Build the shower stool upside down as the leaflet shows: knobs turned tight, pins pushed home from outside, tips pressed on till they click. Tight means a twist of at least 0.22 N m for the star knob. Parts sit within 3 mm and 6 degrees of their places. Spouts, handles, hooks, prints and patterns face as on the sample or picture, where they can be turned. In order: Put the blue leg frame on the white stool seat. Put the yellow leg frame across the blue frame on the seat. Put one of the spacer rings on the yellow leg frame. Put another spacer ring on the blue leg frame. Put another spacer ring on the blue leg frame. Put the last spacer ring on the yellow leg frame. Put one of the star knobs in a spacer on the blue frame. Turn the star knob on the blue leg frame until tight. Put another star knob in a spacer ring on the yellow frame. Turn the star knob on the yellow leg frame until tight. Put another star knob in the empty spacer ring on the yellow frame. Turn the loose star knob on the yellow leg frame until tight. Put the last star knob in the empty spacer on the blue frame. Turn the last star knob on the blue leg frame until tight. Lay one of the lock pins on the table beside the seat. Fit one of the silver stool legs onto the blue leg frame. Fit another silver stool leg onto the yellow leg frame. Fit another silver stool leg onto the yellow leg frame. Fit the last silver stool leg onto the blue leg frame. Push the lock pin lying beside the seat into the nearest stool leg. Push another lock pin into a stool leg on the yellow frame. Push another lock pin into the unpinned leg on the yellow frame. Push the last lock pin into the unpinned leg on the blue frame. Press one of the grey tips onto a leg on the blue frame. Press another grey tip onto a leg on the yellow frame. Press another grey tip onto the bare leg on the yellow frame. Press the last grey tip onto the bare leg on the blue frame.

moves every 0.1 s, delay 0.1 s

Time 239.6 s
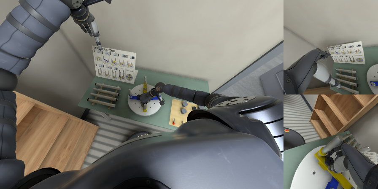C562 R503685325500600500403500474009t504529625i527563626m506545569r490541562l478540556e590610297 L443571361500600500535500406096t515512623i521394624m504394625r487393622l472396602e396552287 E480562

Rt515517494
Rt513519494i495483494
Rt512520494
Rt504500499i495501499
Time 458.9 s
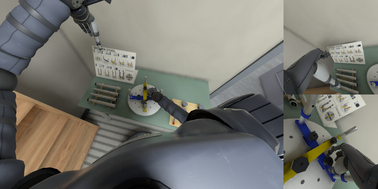C562 R518688346516598507464500593011t497528624i533563625m507545570r490542562l479541556e576627264 L443571361500600500535500406096t515512623i521394624m504394625r487393622l472396602e396552287 E480562

Rt511516499i492484496
Rt514517498i489482494
Rt516511499i491485494
Ri491485494
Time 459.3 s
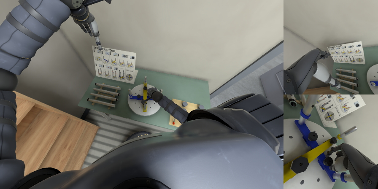C562 R518688346516598507464499593007t500532625i530562626m507545570r490542562l479541556e576627264 L443571361500600500535500406096t515512623i521394624m504394625r487393622l472396602e396552287 E480562

Rt516512498
Rt515513496i492484493
Rt514514496i492483493
R499502499t514515495i492483493
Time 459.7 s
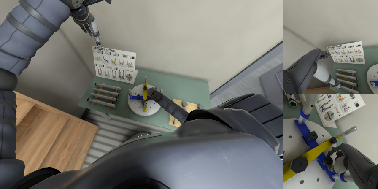C562 R518688346516598507464500593011t506529624i525565626m507545570r490542562l479541556e576627264 L443571361500600500535500406096t515512623i521394624m504394625r487393622l472396602e396552287 E480562

Rt513516495i493482493
Rt513517494
Ri499482494
Rt504497500i498502500
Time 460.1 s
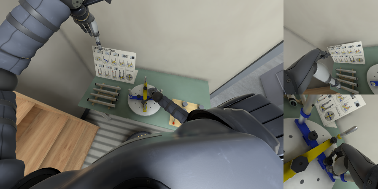C562 R518688346516598506464500593014t512526624i516565626m507545570r490542562l479541556e576627264 L443571361500600500535500406096t515512623i521394624m504394625r487393622l472396602e396552287 E480562

Rt502494500i499505499
Rt501495500i501505499
Rt495498500i506502500
Rt488503500i513498500
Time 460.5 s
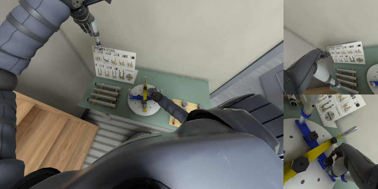C562 R518688346516598506464500593021t513521624i517570625m507545570r490542562l479541556e576627264 L443571361500600500535500406096t515512623i521394624m504394625r487393622l472396602e396552287 E480562

Rt484507500i515493500
Rt488509500i512491500
Rt497510500i503490499
Rt507514500i494486497
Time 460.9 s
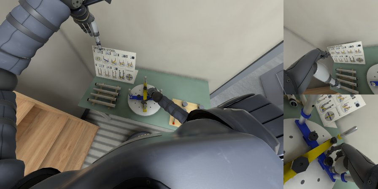C562 R518688346516598507464500593009t497530624i533562625m507545570r490542562l479541556e576627264 L443571361500600500535500406096t515512623i521394624m504394625r487393622l472396602e396552287 E480562

Rt513517498i490482494
Rt516511499i491484495
Rt516511499
Rt516511498i491485494
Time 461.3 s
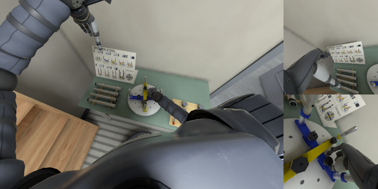C562 R518688346516598507464499593007t501531624i531562626m507545570r490542562l479541556e576627264 L443571361500600500535500406096t515512623i521394624m504394625r487393622l472396602e396552287 E480562

Ri490484493
Rt514514496
Rt514515495i492483493
Ri494483493
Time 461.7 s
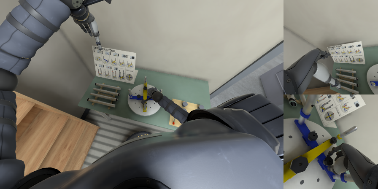C562 R518688346516598507464499593011t506528624i524565626m507545570r490542562l479541556e576627264 L443571361500600500535500406096t515512623i521394624m504394625r487393622l472396602e396552287 E480562

Rt513517494i494482493
Rt512518495
Rt505498500i496501500
Rt503495500i499504500
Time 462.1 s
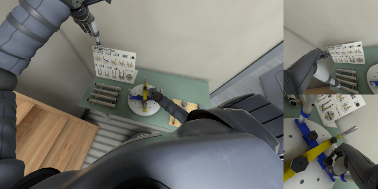C562 R518688346516598506464500593014t512526624i515566625m507545570r490542562l479541556e576627264 L443571361500600500535500406096t515512623i521394624m504394625r487393622l472396602e396552287 E480562

Rt503494500i500505500
Rt498496500i504503500
Rt490501500i510500500
Rt485506500i515495500
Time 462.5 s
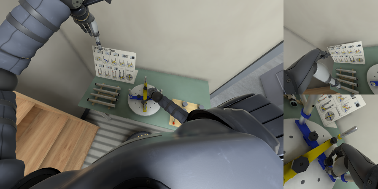C562 R518688346516598507464500593022t512521624i517570626m507545570r490542562l479541556e576627264 L443571361500600500535500406096t515512623i521394624m504394625r487393622l472396602e396552287 E480562

Rt485509500i514492500
Rt493510500i507491499
Rt504513500i498488498
Rt512516498i491483495
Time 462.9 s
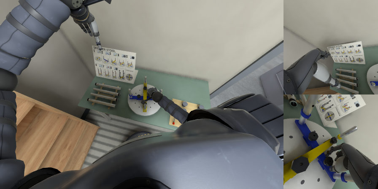C562 R518688346516598507464500593007t497531625i533562625m507545570r490542562l479541556e576627264 L443571361500600500535500406096t515512623i521394624m504394625r487393622l472396602e396552287 E480562

Rt514517498i490482494
Rt516511499i491485495
Rt516510499i491485494
Rt516511498
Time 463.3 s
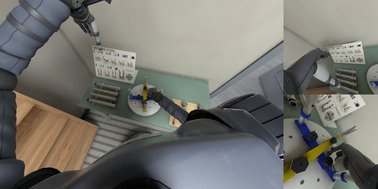C562 R518688346516598507464499593007t501531625i530562626m507545570r490542562l479541556e576627264 L443571361500600500535500406096t515512623i521394624m504394625r487393622l472396602e396552287 E480562

Rt515513496i491484493
Rt515514495
Rt514516495i493483493
Rt513517495i495482493
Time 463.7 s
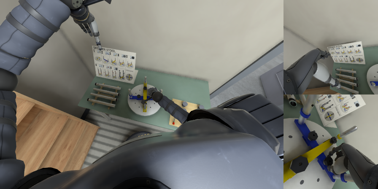C562 R518688346516598507464500593012t508528624i522565626m507545570r490542562l479541556e576627264 L443571361500600500535500406096t515512623i521394624m504394625r487393622l472396602e396552287 E480562

Ri496482493
hold
Rt504496500i498503500
Rt503494500i499505500
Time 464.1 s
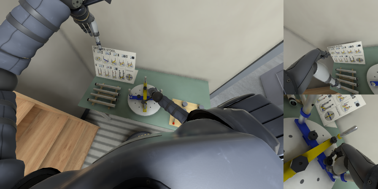C562 R518688346516598506464500593013t512527624i516565625m507545570r490542562l479541556e576627264 L443571361500600500535500406096t515512623i521394624m504394625r487393622l472396602e396552287 E480562

Rt501494500i501505500
Rt494498500i507502500
Rt487503500i514497500
Rt484508500i516492500
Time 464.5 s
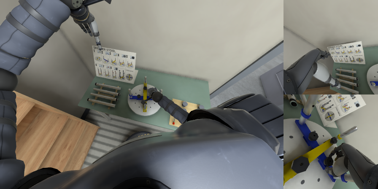C562 R518688346516598507464500593021t510521625i520570626m507545570r490542562l479541556e576627264 L443571361500600500535500406096t515512623i521394624m504394625r487393622l472396602e396552287 E480562

Rt489509500i510491500
Rt499512499i501489498
Rt510515499i493485496
Rt514517498i490482494
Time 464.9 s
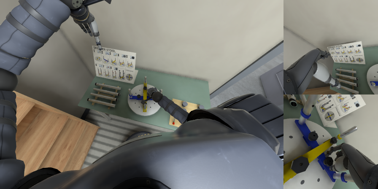C562 R518688346516598507464500593006t498532624i532561625m507545570r490542562l479541556e576627264 L443571361500600500535500406096t515512623i521394624m504394625r487393622l472396602e396552287 E480562

Rt516511499i491485495
Ri491485494
Rt516511498i491485494
Rt515513497i491484493
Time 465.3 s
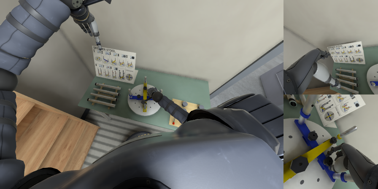C562 R518688346516598507464499593009t503530625i529563626m507545570r490542562l479541556e576627264 L443571361500600500535500406096t515512623i521394624m504394625r487393622l472396602e396552287 E480562

Rt515514496i491484493
Rt514515495i492483493
Rt513516495i493482493
Rt513517494
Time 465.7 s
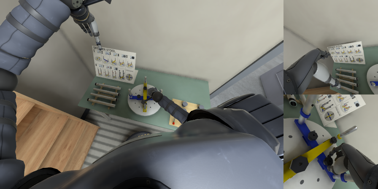C562 R518688346516598507464500593013t509527624i520565626m507545570r490542562l479541556e576627264 L443571361500600500535500406096t515512623i521394624m504394625r487393622l472396602e396552287 E480562

Ri498482494
Rt504498500i498501500
Rt502495500i499505500
Rt501495500
